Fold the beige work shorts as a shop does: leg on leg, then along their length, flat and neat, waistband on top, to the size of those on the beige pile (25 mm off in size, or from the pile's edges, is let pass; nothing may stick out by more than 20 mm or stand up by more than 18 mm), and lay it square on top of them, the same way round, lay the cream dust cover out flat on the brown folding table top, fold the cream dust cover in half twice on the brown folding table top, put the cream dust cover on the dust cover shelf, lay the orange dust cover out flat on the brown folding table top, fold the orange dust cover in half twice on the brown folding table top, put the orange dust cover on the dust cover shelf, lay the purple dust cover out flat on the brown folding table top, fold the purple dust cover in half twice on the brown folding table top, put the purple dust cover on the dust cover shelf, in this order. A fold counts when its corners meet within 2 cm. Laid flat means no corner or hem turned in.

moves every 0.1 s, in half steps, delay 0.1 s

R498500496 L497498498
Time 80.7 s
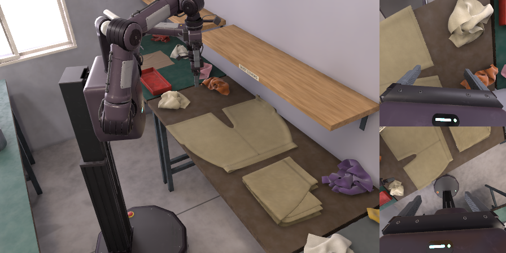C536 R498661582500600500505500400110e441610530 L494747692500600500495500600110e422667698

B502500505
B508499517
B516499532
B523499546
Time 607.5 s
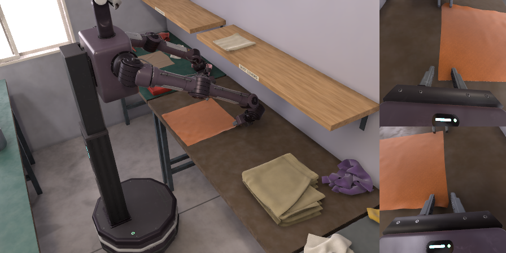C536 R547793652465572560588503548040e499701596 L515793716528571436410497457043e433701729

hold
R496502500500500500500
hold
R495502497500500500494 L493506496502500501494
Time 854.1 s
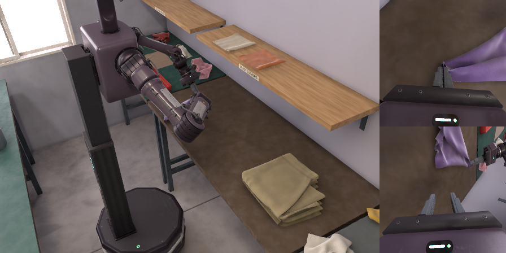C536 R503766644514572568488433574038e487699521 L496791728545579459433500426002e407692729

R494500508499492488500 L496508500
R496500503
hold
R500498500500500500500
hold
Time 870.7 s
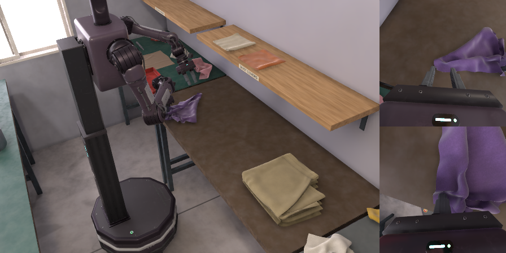C536 R450794688508599515579503438000e445732594 L489774733537582456425498434038e395686756

R501496498
R501490498501500498514
R498484499501500498507
R499478497501500498515
R495476497505502494500
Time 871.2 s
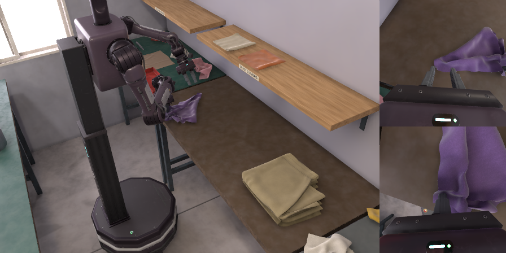C536 R450791689509598515579502438007e443732594 L489774733537582456425498434038e395686756

R489480499509506487514
R485482499512508481500
R484484501514508478500
R487490500511506483500
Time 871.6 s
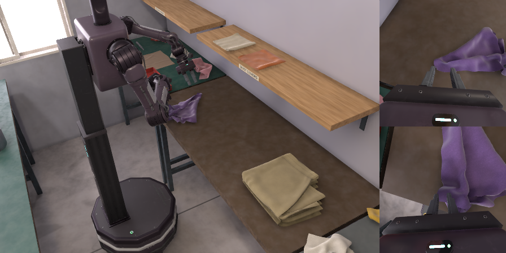C536 R447787689521595521576498435028e455729591 L489774733537582456425498434038e395686756

R492496498507504490500
R495498497
R497498496501500498500
hold
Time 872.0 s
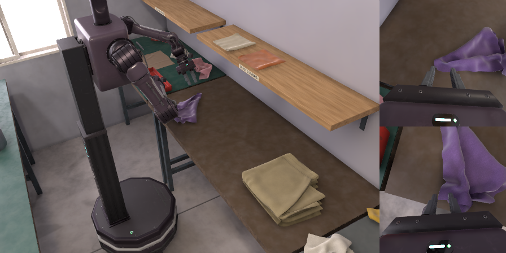C536 R446786689528593525574496433028e460727592 L489774733537582456425498434038e395686756

hold
R498504499499504502500 L496498498502494501500
R496508503498510504500 L496498498501486503500
R495510504498516504500 L494498499503480504500
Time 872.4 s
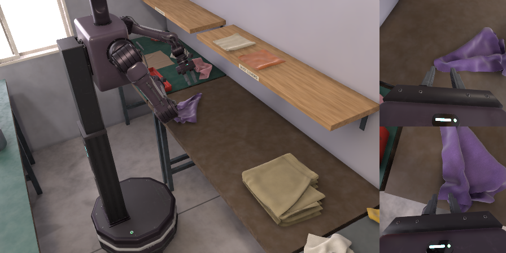C536 R446787689528593524572496431028e458728592 L489774733538582458427498431038e393686756

R498514504496516503500 L493496501504474506500
R499518502497510501500 L492496498502472505500
R500518500500504500500 L492500498502472505500
R503518499 L495498497502472505500
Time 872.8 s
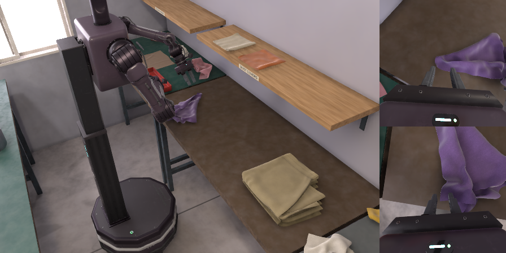C536 R446790690528594519566495425028e456728595 L487774733542585467442496418038e388687757

R504518497500500500504 L495498497504472506500
R503512499 L496498498504472505500
R500506500 L495498497503472504497
L495500497501472503507
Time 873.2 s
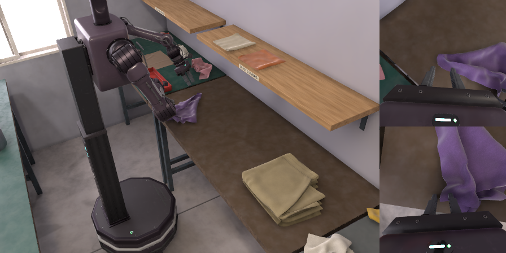C536 R446793690528594519566495425028e457728596 L487774733544587478462496408038e386687757

R499504497502500501496 L496500498501472503500
L498500499503472504500
R500504496500500500488 L499500497501472503495
R503504495 L500500496501470503500
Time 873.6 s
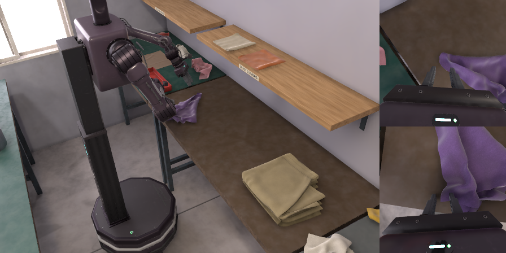C536 R446793691528594520566496425032e457728596 L486774733546588488483496402035e384689757

R504504493500500500483 L499502497501470503500
R501506494 L500502496501472503500
R501506494500500500495 L503502495502472501500
R505506491 L503504495502472501500
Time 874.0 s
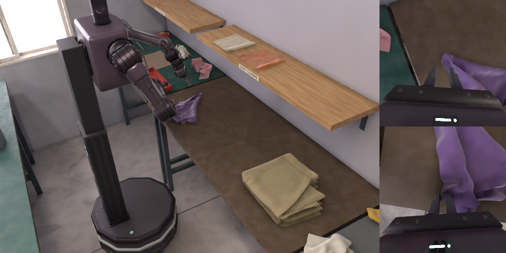C536 R447793690529594519565496424010e458728595 L486775733545589499506496400030e386691756

R504506493500500500497 L503506495499472502500
R505506491 L504506493499472502500
R505506489 L504508493501472503500
R506506488 L504508493502470501500
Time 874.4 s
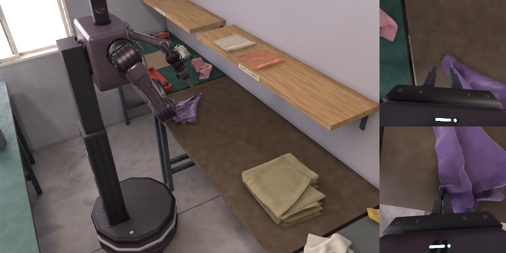C536 R447793689529594520565496424004e458727594 L487777732543590509527496404030e389694753

R506506488 L506508492500470500500
L506508492500472500500
L505508494500474500500
L503506495500480500500
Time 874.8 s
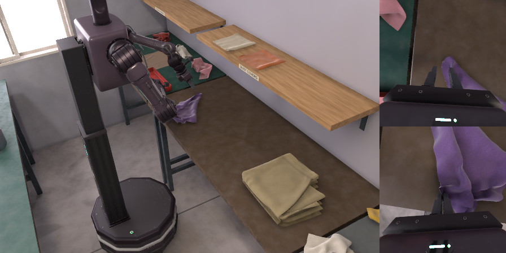C536 R448793689528594520565496424004e458727593 L488779731540590518548496412030e392698750

L503502495500486500500
R501500494
R500492496
R497480496500500500495
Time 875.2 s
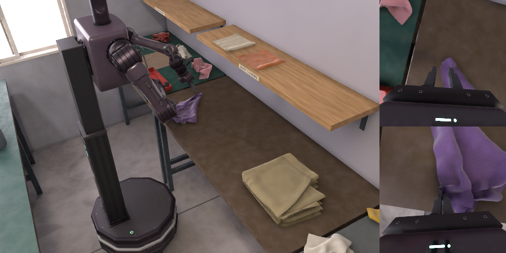C536 R448793688529594520565496424002e458728593 L489780731538590521556496417030e394700749

R494472499 L499498497
R494478499
R496484500
hold
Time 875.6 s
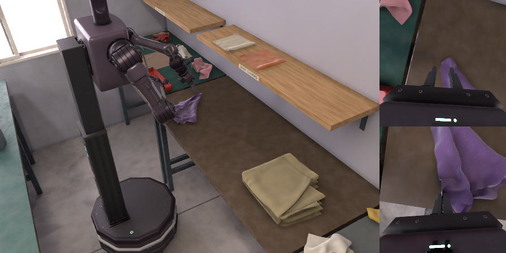C536 R447789688528594520565496424002e456728592 L489780731539590521555496417030e394700749

hold
hold
hold
hold
L501504498500506500500
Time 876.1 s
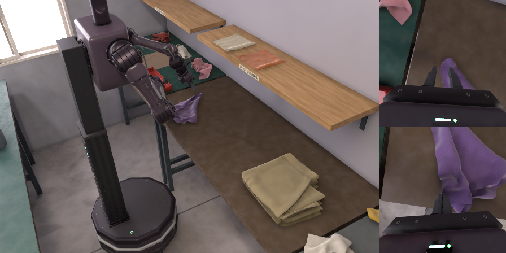C536 R447788689528594520565496424002e456728593 L489780731539590521555496417030e394700749

L504510502502512501500
L506516505501518503500
L510520503499520502500
L510520503499518502500
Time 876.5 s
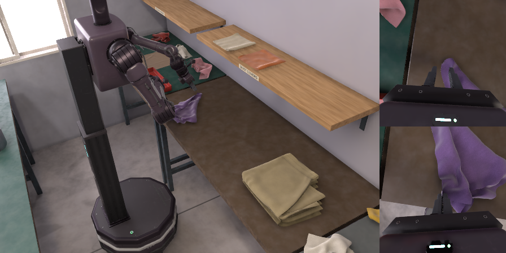C536 R447788689528594520565496424002e456728593 L491784732540590516545497411030e394699749

L510520503500516500500
L508522502500510500500
L505522503
L506522501
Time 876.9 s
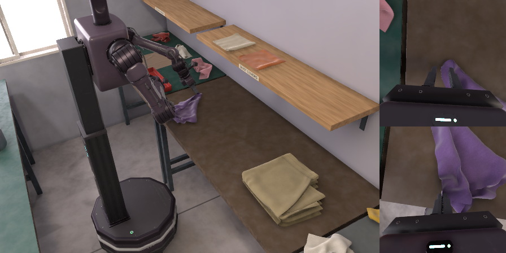C536 R447788689528594520565496424002e456728593 L493789733540591513538497407030e396699748

L507524499
L505516498
L503508499
hold
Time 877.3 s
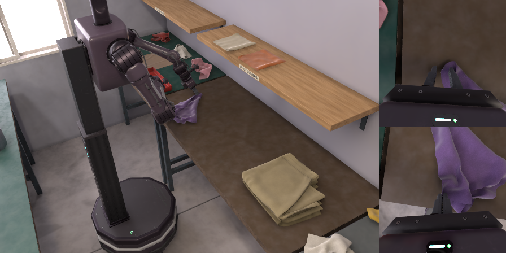C536 R447788689528594520565496424002e456728593 L494793733540591513538497407030e398701747

hold
L499498497500500500494
hold
hold
hold
